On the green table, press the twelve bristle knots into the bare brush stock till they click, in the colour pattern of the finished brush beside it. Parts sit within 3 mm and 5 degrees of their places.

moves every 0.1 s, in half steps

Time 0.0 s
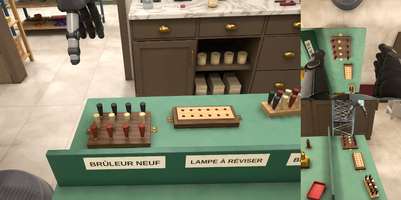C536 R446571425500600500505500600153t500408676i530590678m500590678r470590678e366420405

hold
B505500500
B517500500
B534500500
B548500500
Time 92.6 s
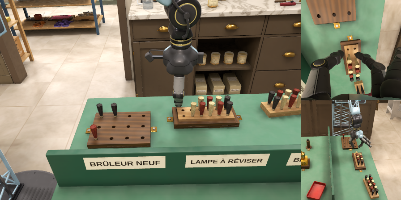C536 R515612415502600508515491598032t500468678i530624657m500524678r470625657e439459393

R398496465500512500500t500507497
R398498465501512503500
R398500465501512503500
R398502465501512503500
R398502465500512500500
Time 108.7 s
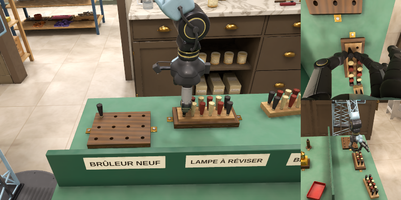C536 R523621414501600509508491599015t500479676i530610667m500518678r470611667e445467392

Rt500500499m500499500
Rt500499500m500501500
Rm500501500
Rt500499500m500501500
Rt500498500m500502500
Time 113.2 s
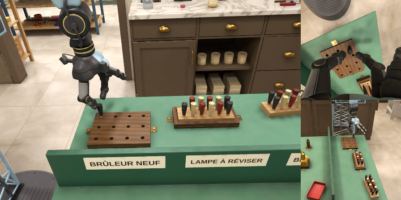C536 R450618419504600508542491590027t500473676i530625657m500524678r470624657e422437403

R500538500
R500530500
R498516499
hold
hold
hold
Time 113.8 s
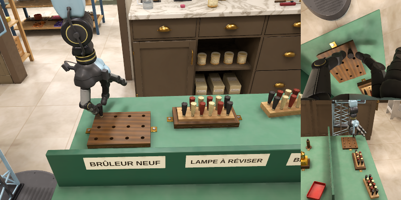C536 R450624419503600508542492590027t500473676i530625657m500524678r470624657e427442403

Rt500504500m500496500
Rt500506500m500494500
hold
Rt500502499m500498499
Rt500504499i500496503m500495498r500496503
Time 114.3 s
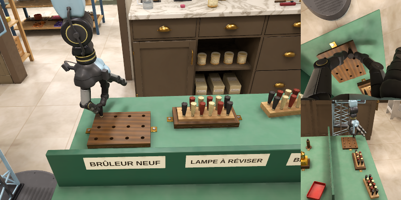C536 R450624419503600508542492590017t500478676i530625657m500519678r470624657e427442403

Ri500494505m500495498r500493506
R500490500i500493506r500493506
R500472500i500493506r500494505
R515458502500502500500i500492506r500493505
R540456502500506500500i500495504r500494504
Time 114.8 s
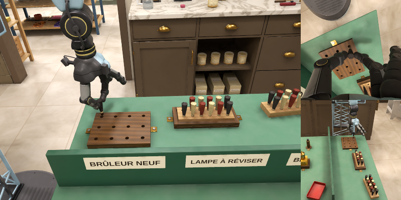C536 R452618419504600507543492590015t500479676i530614666m500518677r470614665e423438403

R574462503501512498500i500497502
R599470503501514498500i500498501e499498511
R613474504500516500500e510508519
R618478507498516499500e518516522
R620482503498516499500i500499501r500499501e524522518
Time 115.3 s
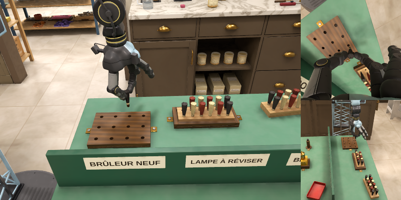C536 R474612420505600507553492585015t500479676i530611667m500518677r470612667e423438405

R618484502499516497500
R618486502499516497500
R617490504499516497500
R619490505499516497500
R620492503499516497500
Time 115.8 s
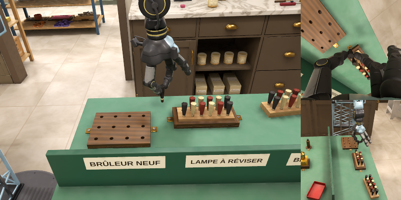C536 R507608421506600505565492576015t500479676i530611668m500518677r470611668e431446409

R606496503499514497500
R583502503499510497500
R552508502499508497500
R523514499
R504516500
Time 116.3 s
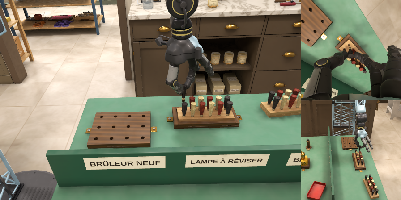C536 R522610422507600504570492571015t500479676i530611668m500518677r470611668e438456412

R500512500
R500506500
hold
hold
hold
R498520499
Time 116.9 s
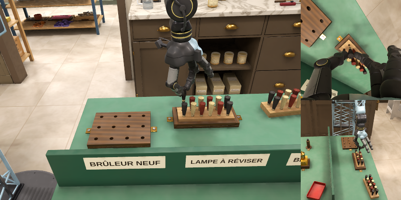C536 R522611422508600504570491571015t500479676i530611668m500518677r470611668e439457412

R499538497
R499544497
R501532498
R498522499
R498518499
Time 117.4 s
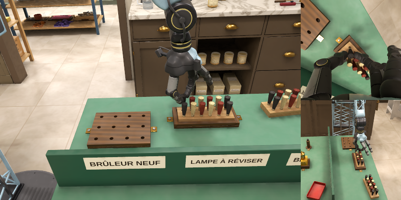C536 R522619422508600504570491571015t500479676i530611668m500518677r470611668e442462412

R498512499
hold
hold
hold
hold
R500500500t500501500m500498500
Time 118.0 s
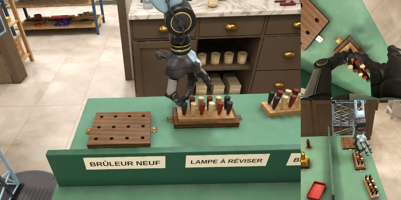C536 R522621422508600504570491571016t500479676i530611668m500518678r470611668e443463412

Rt500501500m500499500
Rt500499500m500501500
hold
R500500500t500498500m500501500
Rm500502500
Rt500496500m500504500
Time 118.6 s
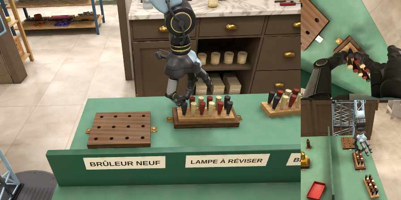C536 R522621422508600504570491571019t500478676i530611668m500520678r470611668e443463412

R500500500i500505496r500505496
Rt500497500i500509493m500503500r500509493
Ri500511492r500511492
R500488500i500509493r500509493
R502464501i500506495
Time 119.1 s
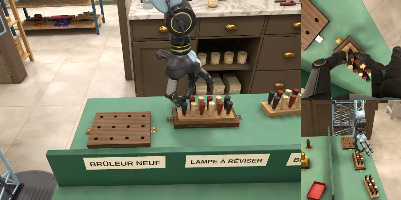C536 R522620422508600504570491571026t500474676i530621660m500523678r470623659e443462412

R513454510r500502498
R526466524502500504500r500504496
R531488527504500505500
R524504518
R509514505
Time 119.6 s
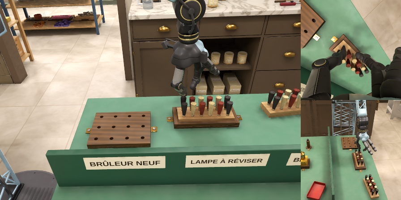C536 R527614426506600506570492571026t500474676i530624657m500524678r470621660e442462413

R500520500
R498524496
R494534494
R492536493t500496501
R495536497t500493503
